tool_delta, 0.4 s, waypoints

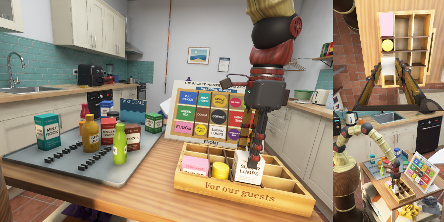R 215 176 354, 0 100 0, 22 0 98, 41. Base. Camera 288, 1 22 97, 100 -7 0

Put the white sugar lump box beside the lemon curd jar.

R501500505500500500494 B500500500
